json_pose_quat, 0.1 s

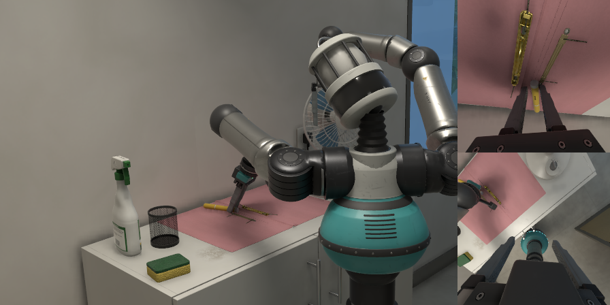R 398 45 310, 0 0 -100, 0 -100 0, 80. L 524 346 17, 19 41 -89, -91 41 -1, 26. Camera -1286 226 665, 97 7 -25, 5 -100 -5
{"right": {"position": [0.398, 0.045, 0.310], "rotation": [0.000, -1.000, 0.000, 0.000], "gripper": 0.080}, "left": {"position": [0.524, 0.346, 0.017], "rotation": [0.196, -0.528, 0.817, 0.122], "gripper": 0.026}}

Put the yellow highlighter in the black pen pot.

{"left": {"position": [0.523, 0.347, 0.015], "rotation": [0.196, -0.527, 0.817, 0.126], "gripper": 0.019}}
